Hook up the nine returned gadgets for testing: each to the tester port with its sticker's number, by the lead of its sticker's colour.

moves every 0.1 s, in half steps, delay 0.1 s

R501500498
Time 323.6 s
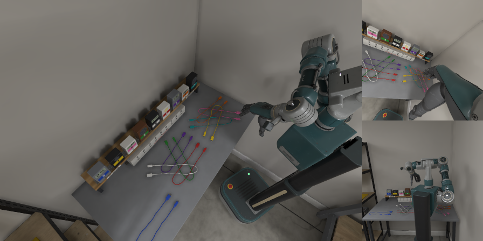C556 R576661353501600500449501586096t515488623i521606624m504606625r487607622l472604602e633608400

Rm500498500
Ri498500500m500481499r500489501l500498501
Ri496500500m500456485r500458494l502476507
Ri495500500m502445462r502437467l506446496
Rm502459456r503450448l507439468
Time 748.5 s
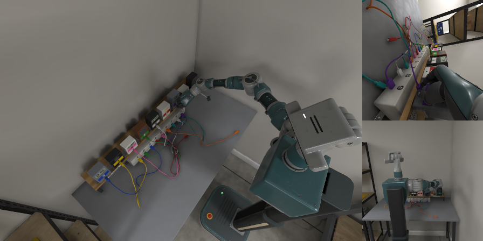C556 R500749446443579522452490413000t516537624i516558627m507545563r489543556l478542551e596673420

R490498509516498491500
R490492509511500494500
R491494512502502501500
R492500514487502510500
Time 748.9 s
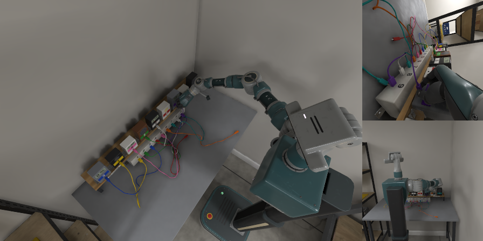C556 R500749446446580526453497412000t517537624i516558627m507545563r489543556l478542551e595670420

R492502514484502513500t498532485
R491498512494502509500t503533484i508462480
R489494511506502500500
R488496508516502493500
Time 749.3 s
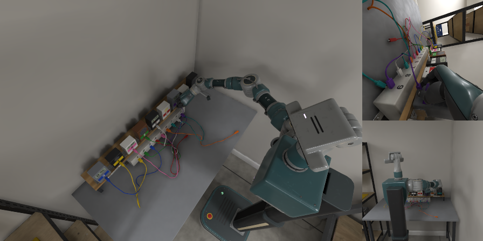C556 R500749446443579521454490412000t518538624i516559627m507545563r489543556l478542551e594674419

R488498508514502493500
R492498510504502500500
R493498512499502504500t498530485i508460479
R493498512499504504500
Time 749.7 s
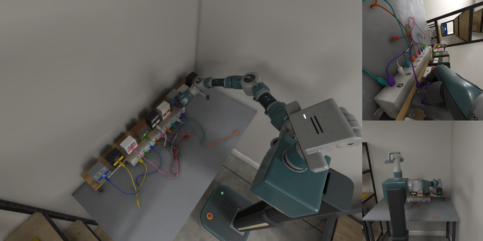C556 R500749446445580523454494411000t520540624i515560627m507545563r489543556l478542551e594672419

hold
hold
R498500499499502502500
R499500497499506502500
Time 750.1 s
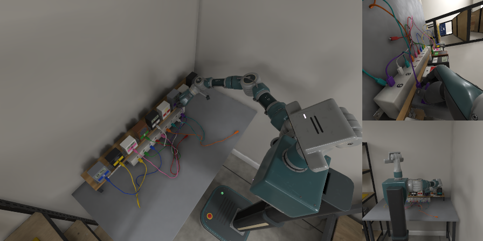C556 R500749446444580523453493412000t520539624i516560627m507545563r489543556l478542551e595672419

R499500497499506502500
R501498496499504502500
Rt497529485i508459478
hold
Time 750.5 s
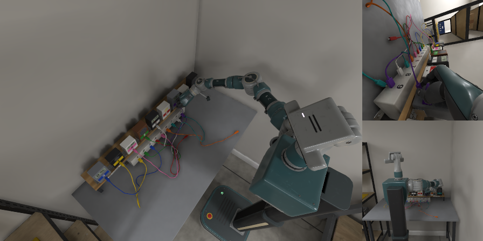C556 R500749446444580524451491413000t519539624i515560627m507545563r489543556l478542551e596672420

hold
R501498496
hold
hold
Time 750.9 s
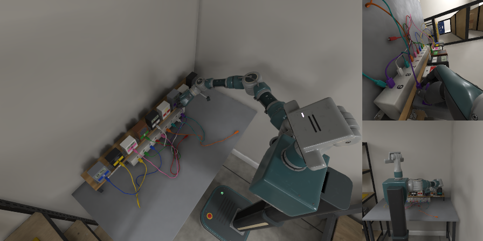C556 R500749446444580524451491413000t518539624i515559627m507545563r489543556l478542551e597672420

hold
Rt498519492i505474489
Rt500503499i501495499
Rt500499500i500501500
Rt500499500i500501500
Rt500498500i500501500
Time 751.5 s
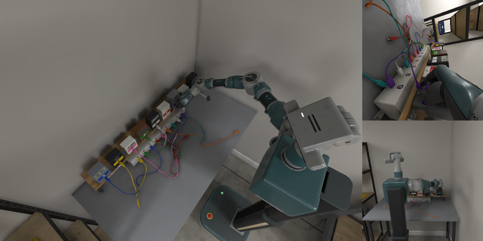C556 R500749446444579524451491413001t518537624i515562628m507545563r489543556l478542551e597672420

Rt500498500i500501500
Rt499494500i500504498m500499503r500499502l500499502
Rt498496500i500502497m500500504r500499504
Rt497497500i500500497m500497506r501497505l501498506
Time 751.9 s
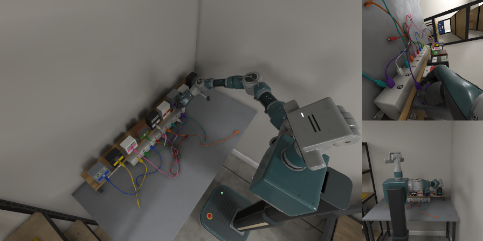C556 R500749446444579524451491413007t518532624i515565626m507544565r490542558l478541552e597672420

Ri500498499m499499506r500499506l501499503
R502498494502502501500m499500504r500500504l501498504
R504500489506506502500i500498501m500501504r500501503l501499503
R510502480509510506500m500501503r500500502
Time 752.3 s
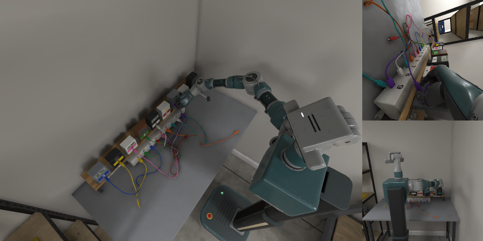C556 R500749445444579526449493414007t515532624i515564625m506543571r490541564l479539557e599671421

R517504473514514508500r500500502l500500502
R521504470517516507500m500500502
R518504471515514506500r500500501
R511502478511512504500m500500501
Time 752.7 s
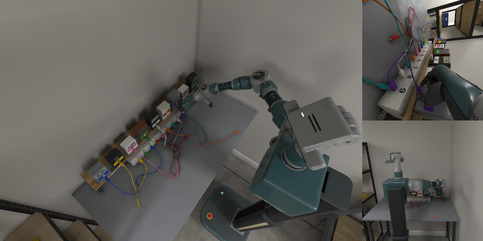C556 R504750441444573540441499420006t515532624i515562626m506543574r490541566l479539559e609670422

R505500487
hold
hold
R500504496505508504500
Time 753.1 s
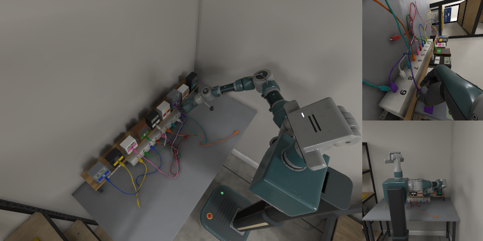C556 R505751440445571543438500421006t515532624i515562626m506543574r490540566l479539559e610670422

R496508494506516507500
R494512493508520507500
R491510496507520509500
R491510496506516507500
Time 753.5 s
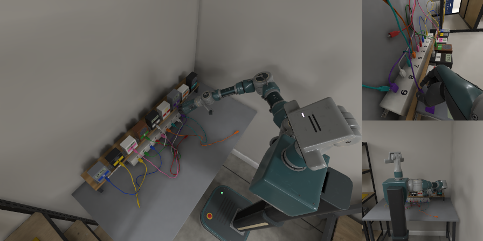C556 R503753439447566554429500430006t515532624i515562626m506543574r490540566l479539559e612675421

R494504498505512504500
R496500499
hold
hold
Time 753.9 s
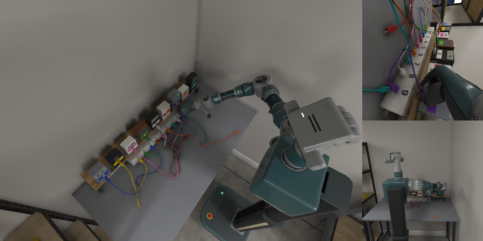C556 R502754440449564558425500434006t515532624i515562626m506543574r490540566l479539559e612678421

hold
Rt500504500i501494500
hold
Rt500504500i501494500
Rt499504500i500494499
Ri500494499
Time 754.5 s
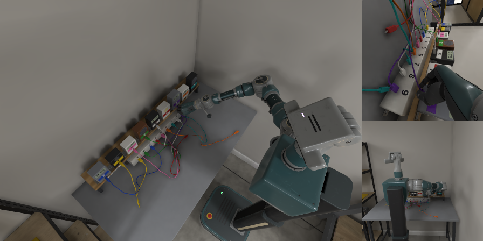C556 R502754440449564558425500434000t515536624i516556626m506543574r490540566l479539559e612678421

Rt500499500i500498500
Rt500505498i501493498m500500499r500500499
Rt501511497i502488496m500500497r500500497l501500498
Rt501514496i502486495
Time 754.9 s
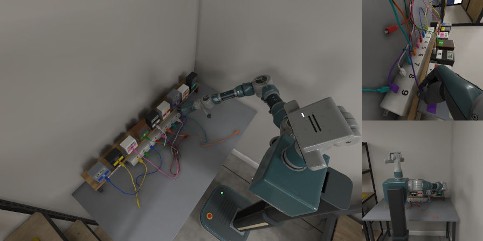C556 R502754440449564558425500434000t515536624i516554626m506543574r490540565l479539559e612678421

Rt501511497i502489496m500500497r500500497l501501497
Rt500507498i501493497m500500497r500500497
Rm500500497l500500498
Rm500500497r500500497l500500498
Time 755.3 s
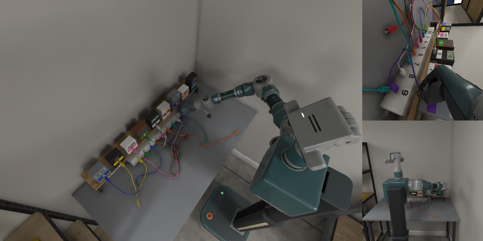C556 R502754440449564558425500434000t515537624i516554626m506544569r490540561l479539555e612678421

Ri501492498m500500497l500500498
hold
Rm500501498r500501499l500501499
hold
hold
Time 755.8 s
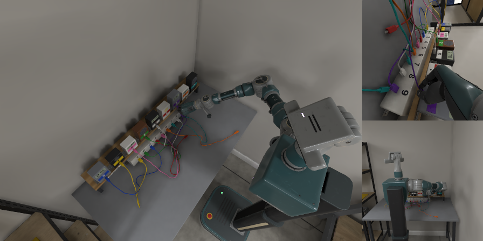C556 R502754440449564558425500434000t515537624i516554626m506545565r490541559l479541553e612678421

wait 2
R498498499
hold
Rt500508498i501491497r500501499l500500499
Rt500510497i502490496m500500499l500501499
Rt500511497i502488496m500500498r500501498l500501498
R499496497t501515495i503485494
R501494498500498500500t502520493i504480492
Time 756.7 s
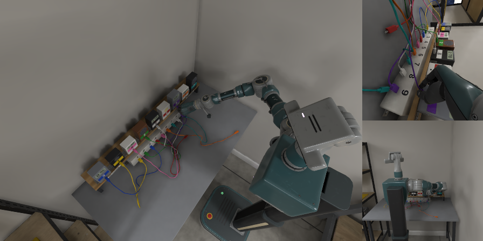C556 R502754440449564558425500434000t516537625i516553626m506545564r490542557l478542552e612678421

R502494501498494499500t502521492i504479491r499501499
R503492503499492497500
R503490503497490497500i504478491m500501499
R502486505497488497500
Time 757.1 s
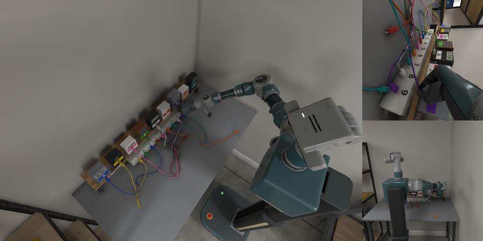C556 R503753440448565555428500431000t516537625i516553626m506545564r490543556l478542551e612675421

R502486505497488497500
R503488508497488497500t501523491i504478490
R501488507497488497500
R501490507499490497500
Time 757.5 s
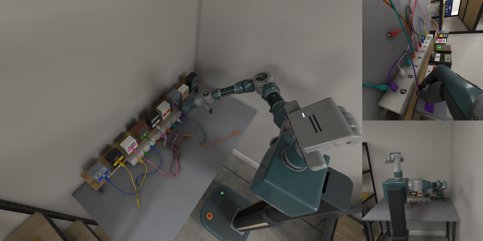C556 R504751441445568548435500424000t516537625i517552626m506546563r490543556l478542551e611672422

R500490504501492498500
hold
hold
hold
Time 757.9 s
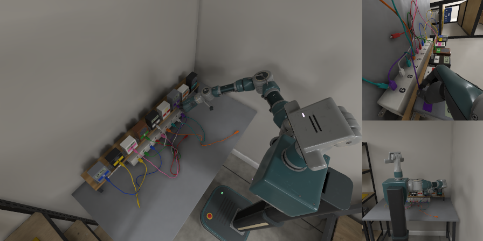C556 R504750441443569544439500421000t516537625i516552626m506546563r490543556l478542551e611671422

R496496505t503531486i506470484
R494496510t503534483i507466481
R492494514t503535483
R490494515i507466480
R488494514
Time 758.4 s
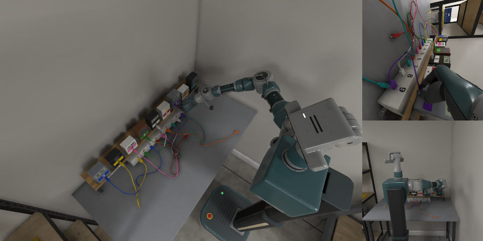C556 R504750442443570544439500421000t516538625i517552626m506546563r490543556l478542551e610671422

R487494516
R489494517502502501500
R488494519
R486496518
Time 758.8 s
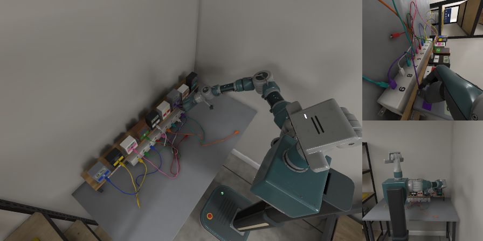C556 R504750442443570544439500421000t516538625i517552626m506546563r490543556l478542551e609671422

R486498518
R484498517
hold
hold
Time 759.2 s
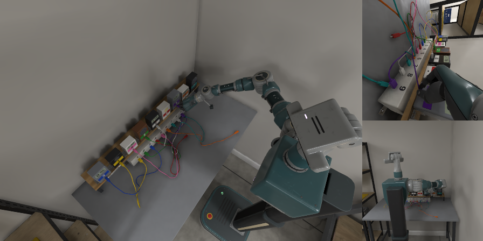C556 R504750442444570543439500421000t516537625i517552626m506546563r490543556l478542551e609671422

R484494517
hold
R487494516
hold
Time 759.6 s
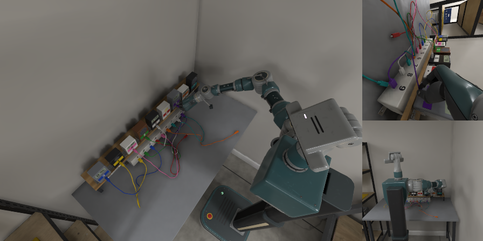C556 R504750443444570543439500421000t516537625i517552626m506546563r490543556l478542551e609671422

hold
R495498502502502501500t503531486i506470484
R493498501t503528488i505473487
R494498500501502503500t502526489i504475488
R495496496t502524490i504476489
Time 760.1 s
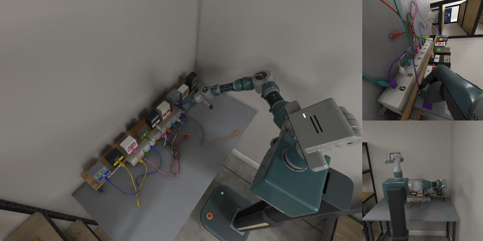C556 R504750442444570544439500421000t516537625i517552626m506546563r490543556l478542551e609671422

R498496495t502523491i504477490
R500498494t502522491i504478490
Rt501521492i503479491
Rt502521492
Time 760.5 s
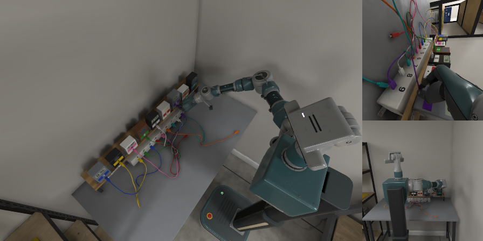C556 R503750442443569544438500421000t515537625i516552626m506546563r490543556l478542551e610671422

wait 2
Rt502518494i503483493m500499501
Rt501506497i501496497m500499505r500498504l501499503
Rt500493499i499510499m500498508r501496505l501497505
Rt500488500i499515500m500500506r500499505l500498504
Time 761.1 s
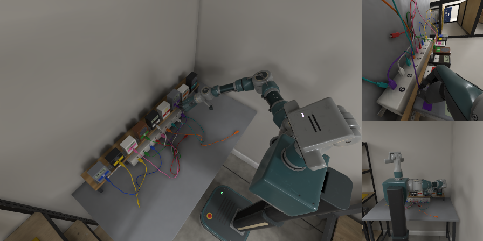C556 R503750442443569545438500421000t515537624i516554626m506544566r490542558l478541553e610671422

Rt500487500i499516499m500500503r500500503
Rt500493500i499509500m500500502r500500502l500500502
Rt500498500i499502500m500500502r500500502
Rm500500502r500500502l501500502
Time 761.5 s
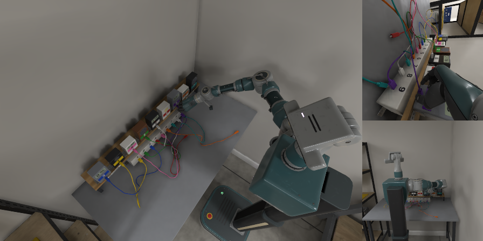C556 R503750442443569545438500421017t515525624i515569625m506544572r490540563l478539557e610671422

Rm500500502r500500502l501500502
Ri500499500r500500502
Rm500500502r500500502
Rl500500501
R504488491
R507470477
R510460465
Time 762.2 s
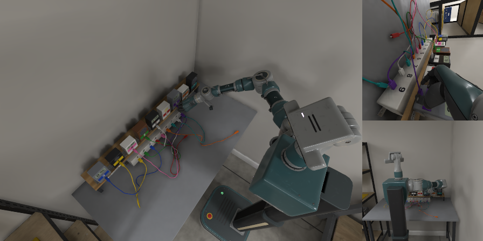C556 R504749441443569544438500421016t515525624i515569625m507544574r490540566l479539560e612669422

R509464456
R507476462
R504488480
hold
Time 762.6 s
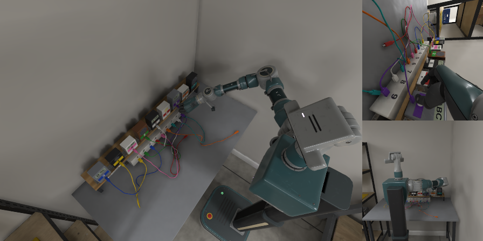C556 R505742433443569545438500421016t515525624i515569625m507544574r490540566l479539560e614663423

hold
R521502496t500503500i500497500
R550504494t500505500i500495500
R584508495i500495500
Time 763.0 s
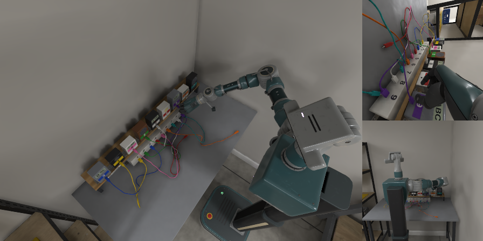C556 R508743433443569544438500421014t515527624i515567625m507544574r490540566l479539560e619664423

R605512495501500498500t500504500i500496500
R621516494t500504499i501495499m500500499r500500499
R621514492t500501500i500498500m499500500r500499500
R608514494498500499500t500503499i501496499r500500499
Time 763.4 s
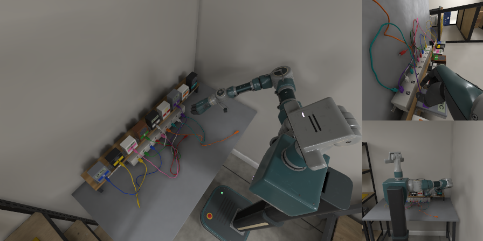C556 R531746432444570545438501421005t515532624i516561625m507544574r490540566l479539560e641664419

R587510494t500508498i501491498m500500498r500500498l500500498
R547506495t500500501i500501500m501500500r500500501l501500500
R516502498i499504501m500500501r500500501
R499500497l500500501
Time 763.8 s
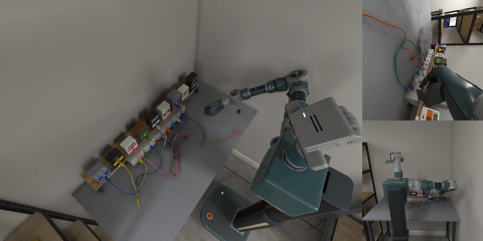C556 R547748432444570544438500421001t515535624i516558624m507544573r490540566l479539559e650664415

Rt500498500
hold
hold
R501498496
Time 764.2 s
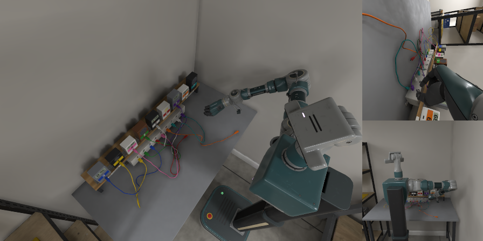C556 R546748432444570544438500421006t515532624i515561625m506544575r490540566l478539560e650664415

R503498497
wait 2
R500498496
hold
B500497505
